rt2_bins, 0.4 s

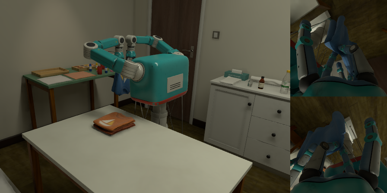R 371 -71 257, 1 0 -100, -95 -30 -1, 0, tips 0 -6 122, 76 0 122, 0 6 127, -76 0 122. L 375 56 259, 0 0 -100, 95 31 0, 1, tips 0 8 122, 79 0 121, 0 -7 124, -85 0 118. Base. Camera -943 1294 655, 61 -72 -33, -76 -65 3

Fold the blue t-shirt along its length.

0 128 128 128 128 128 128 255 128 128 128 128 128 128 128 128 128 128 128 128 128 128 127 128 128 128 255 128 128 128 128 128 128 128 128 128 128 128 128 113 128 129
